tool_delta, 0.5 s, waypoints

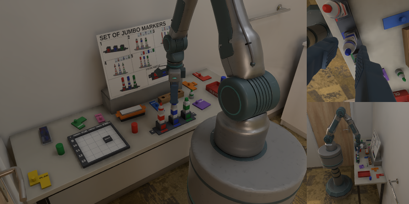R 78 646 977, 0 100 -1, 7 1 100, 36. Base. Camera 784, -1 57 82, 100 2 0

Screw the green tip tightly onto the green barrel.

R478546467499500418504 B500500500
